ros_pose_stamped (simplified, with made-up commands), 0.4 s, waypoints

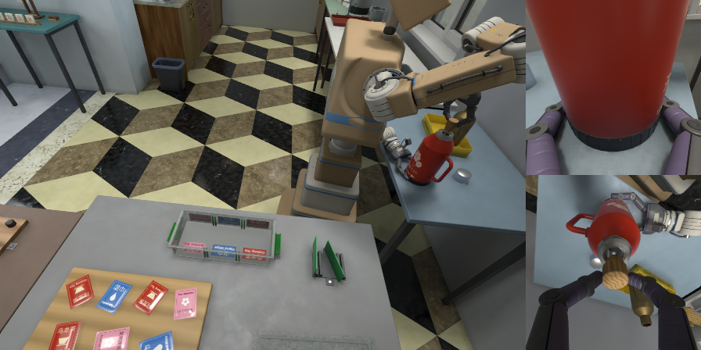R 326 -77 1066, 24 18 -95, -56 83 2, 26, tips 0 -19 145, 0 23 146. L 324 -69 790, 57 -80 -18, -82 -58 0, 100, tips 0 59 146, 0 -58 147. Base. Camera -163 -1023 1552, -13 70 -71, 97 25 6
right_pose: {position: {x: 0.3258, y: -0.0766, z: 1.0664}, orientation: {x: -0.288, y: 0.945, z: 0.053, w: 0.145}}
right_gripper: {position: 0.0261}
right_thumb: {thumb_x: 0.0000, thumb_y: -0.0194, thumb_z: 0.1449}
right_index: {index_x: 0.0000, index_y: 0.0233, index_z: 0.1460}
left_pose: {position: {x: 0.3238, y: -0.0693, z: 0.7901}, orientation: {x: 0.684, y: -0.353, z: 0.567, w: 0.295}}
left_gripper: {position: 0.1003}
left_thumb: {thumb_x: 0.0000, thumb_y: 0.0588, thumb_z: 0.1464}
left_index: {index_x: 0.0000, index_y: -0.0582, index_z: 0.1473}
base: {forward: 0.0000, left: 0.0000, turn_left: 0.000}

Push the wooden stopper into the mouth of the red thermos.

right_pose: {position: {x: 0.3270, y: -0.0763, z: 1.0387}, orientation: {x: -0.287, y: 0.946, z: 0.058, w: 0.141}}
right_gripper: {position: 0.0116}
right_thumb: {thumb_x: 0.0000, thumb_y: 0.0121, thumb_z: 0.1275}
right_index: {index_x: 0.0000, index_y: -0.0257, index_z: 0.1151}
left_pose: {position: {x: 0.3241, y: -0.0693, z: 0.7902}, orientation: {x: 0.683, y: -0.354, z: 0.567, w: 0.294}}
left_gripper: {position: 0.0853}
left_thumb: {thumb_x: 0.0000, thumb_y: 0.0188, thumb_z: 0.1435}
left_index: {index_x: 0.0000, index_y: 0.0039, index_z: 0.1333}
base: {forward: 0.0002, left: 0.0001, turn_left: 0.000}
